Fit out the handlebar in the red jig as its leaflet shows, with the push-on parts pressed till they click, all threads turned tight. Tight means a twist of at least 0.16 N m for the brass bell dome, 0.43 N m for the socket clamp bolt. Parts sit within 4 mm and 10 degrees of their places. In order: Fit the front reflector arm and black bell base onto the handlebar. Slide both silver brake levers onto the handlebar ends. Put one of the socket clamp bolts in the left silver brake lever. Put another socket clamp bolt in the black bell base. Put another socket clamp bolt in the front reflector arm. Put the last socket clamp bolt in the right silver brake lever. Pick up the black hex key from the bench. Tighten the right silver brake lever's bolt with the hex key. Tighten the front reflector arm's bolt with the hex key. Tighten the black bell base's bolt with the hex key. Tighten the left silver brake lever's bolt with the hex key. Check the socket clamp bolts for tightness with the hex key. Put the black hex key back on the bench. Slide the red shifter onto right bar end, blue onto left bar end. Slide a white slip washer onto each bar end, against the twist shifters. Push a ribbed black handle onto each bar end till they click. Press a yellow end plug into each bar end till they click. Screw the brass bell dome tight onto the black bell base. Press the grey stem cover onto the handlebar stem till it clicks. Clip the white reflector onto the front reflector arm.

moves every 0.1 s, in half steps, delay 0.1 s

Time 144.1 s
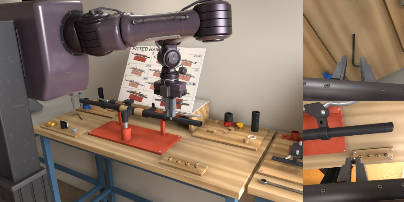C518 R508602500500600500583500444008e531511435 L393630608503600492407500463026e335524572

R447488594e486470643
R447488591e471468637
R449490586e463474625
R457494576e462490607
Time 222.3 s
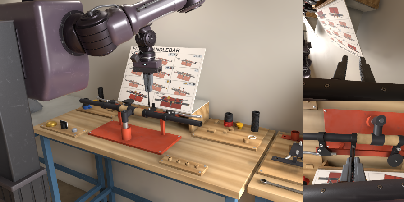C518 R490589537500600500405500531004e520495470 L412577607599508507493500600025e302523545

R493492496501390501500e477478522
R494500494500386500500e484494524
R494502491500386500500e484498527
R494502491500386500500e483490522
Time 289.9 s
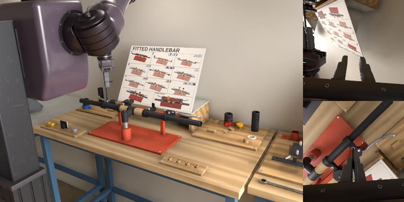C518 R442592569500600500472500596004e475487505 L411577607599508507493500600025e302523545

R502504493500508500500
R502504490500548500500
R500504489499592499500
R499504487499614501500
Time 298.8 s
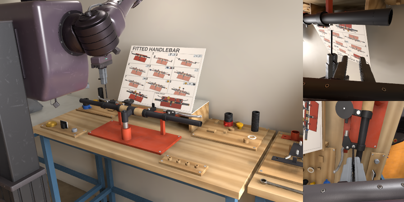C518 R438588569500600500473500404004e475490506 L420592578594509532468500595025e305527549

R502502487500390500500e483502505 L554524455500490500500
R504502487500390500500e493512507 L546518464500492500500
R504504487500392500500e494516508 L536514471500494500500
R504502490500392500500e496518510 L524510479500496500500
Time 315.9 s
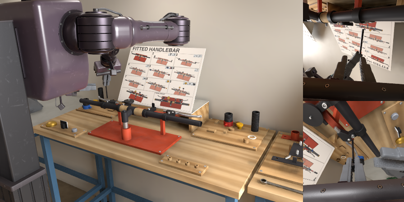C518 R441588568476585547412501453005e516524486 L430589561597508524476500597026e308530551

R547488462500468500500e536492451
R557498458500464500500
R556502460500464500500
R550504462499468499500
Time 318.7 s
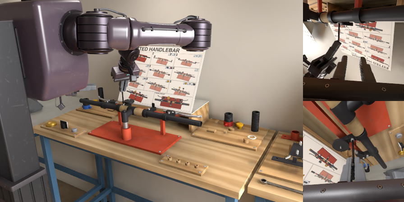C518 R460593554478585548410500457005e527527466 L430589561597508524476500597026e308530551

hold
hold
R500500494501500499500 L500500494
hold
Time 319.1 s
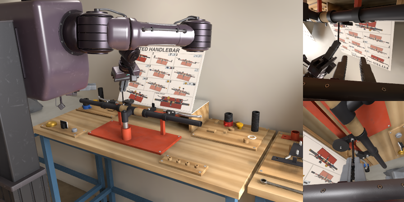C518 R461593554476585547411500455005e527527465 L430588561597508524476500597026e308530551

R501500496501504499500
R501500496501516499500
R501500496501530499500
R500502497500536500500
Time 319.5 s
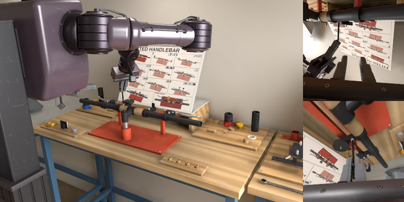C518 R461593554479585549408500461005e527528466 L430588561597508524476500597026e308530551

R500502497500536500500
R500502497501524499500
R500502497501512499500
hold
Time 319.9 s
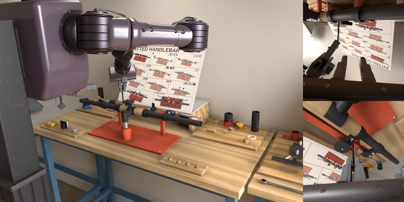C518 R461593554488585552403500477005e525528470 L430588561597508524476500597026e308530551

hold
R501502499500496500500
R501502499500486500500
R501502499501482499500e504496493
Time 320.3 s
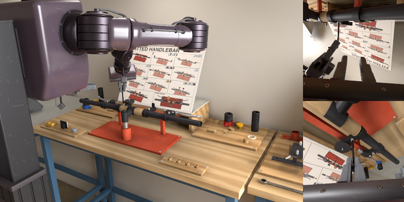C518 R460593554487585551403500476005e526528469 L430588561597508524476500597026e308530551

R501502499501480499500
R501502499501478499500
R501502499501480499500
R501498499501488499500
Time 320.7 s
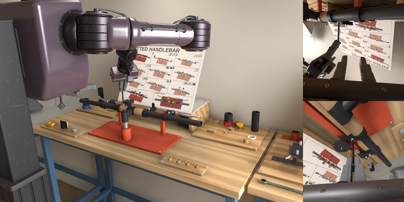C518 R460593554479585549408500461005e527527466 L430588561597508524476500597026e308530551

R501494499
R501488499
R500482497
hold
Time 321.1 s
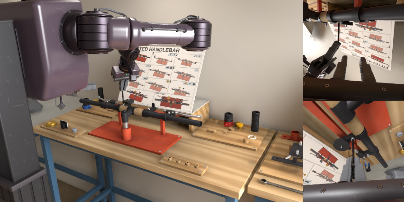C518 R461591555477585548410501456005e527526466 L430588561597508524476500597026e308530551

hold
R499500496
hold
R500498494500498500500
R503492492500494500500
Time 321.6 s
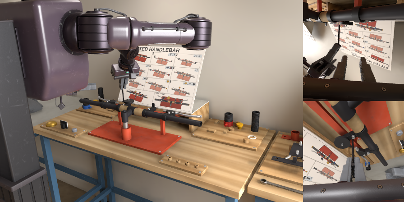C518 R461590555477584548410501456005e527526465 L430588561597508524476500597026e308530551

R510484487500490500500
R529482475500484500500
R549484461499476501500
R567490448499468501500
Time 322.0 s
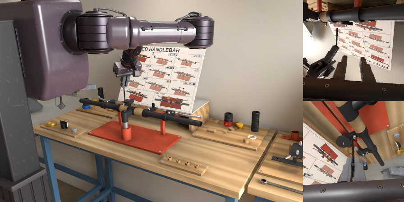C518 R464587552474585546414501449005e529524461 L430588561597508524476500597026e308530551

R581498443500466500500
R580500444500468500500
R570502449500470500500e505486465
R554510461499474499500e500490492
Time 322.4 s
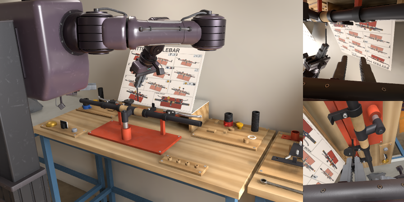C518 R482586540462585537431500428005e532522439 L431588561597508524476500597026e308530551

R539518471499478499500
R521520482500486500500
R511516489500492500500
hold
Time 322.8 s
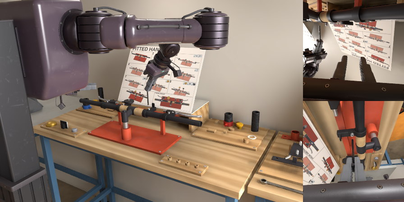C518 R490589535457585532441500419005e532522436 L430588561597508524476500597026e308530552

R499504496
hold
hold
hold
hold
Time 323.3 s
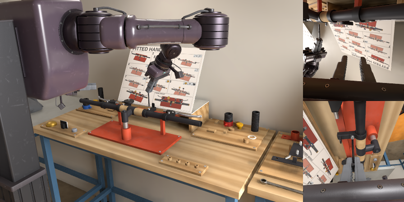C518 R490590534457585531442500418005e532522436 L430588561597508524476500597026e308530552

R497508497
R494514500
R496516499
R497516497
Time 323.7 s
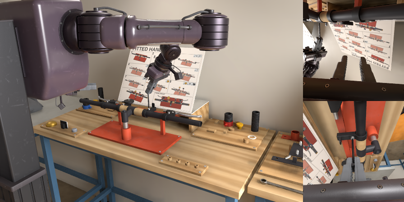C518 R490592535457585531442500418005e532523437 L430588561597508524476500597026e308530552

R499510496
hold
hold
R500502497500516500500
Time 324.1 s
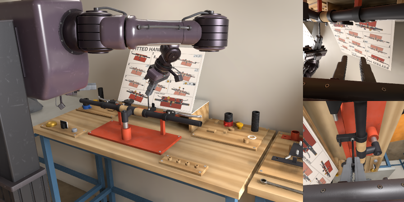C518 R489593535457585531442500418005e532523437 L430588561597508524476500597026e308530552

R500502497500530500500
R501502496500536500500
R501502496500538500500
R501502496500536500500
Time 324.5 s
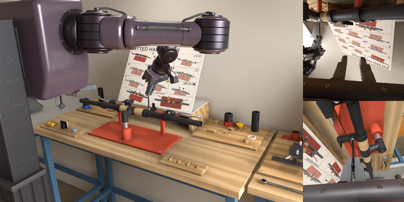C518 R490593534466585541424500436005e532524431 L430588561597508524476500597026e308530552

R501502496500536500500
R501502496500538500500
R500502497500538500500
R500502497500538500500
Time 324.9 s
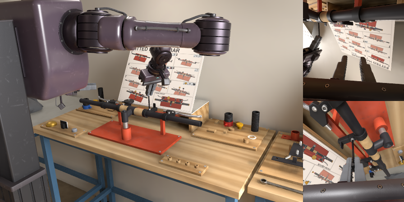C518 R490593534476585547411500455005e531525429 L430588561597508524476500597026e308530552

R500502497501538501500
R499500496500492500500 L499500499
hold
hold
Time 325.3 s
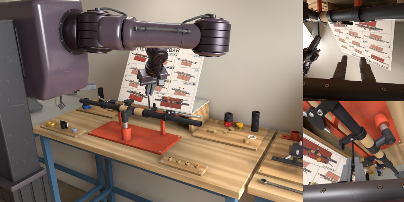C518 R490593534479585548408500461005e531525429 L430588562597509524476500597026e308530551

hold
hold
R500502497501510499500
R500502497500520500500
